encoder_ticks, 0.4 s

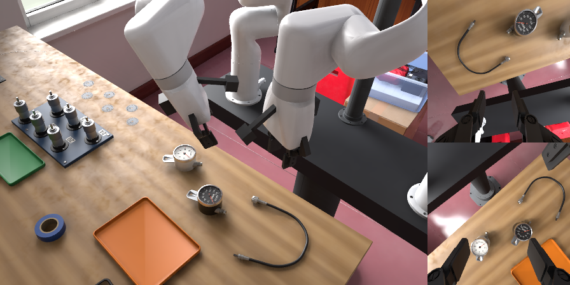R joints 61 8 -43 108 25 82 -132, 454 -101 180, -32 25 -92, 62 79 0, 89. L joints 30 -8 7 122 1 67 19, 401 67 191, 0 0 -100, -30 -95 0, 44. Camera 881 355 730, -51 -52 -69, -71 70 0
2736,2141,1561,3271,2333,2978,551,89,2386,1955,2132,3433,2063,2805,2266,44

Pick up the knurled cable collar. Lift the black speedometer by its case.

2683,2231,1569,3258,2477,2959,559,89,2360,2005,2172,3458,2055,2730,2784,38
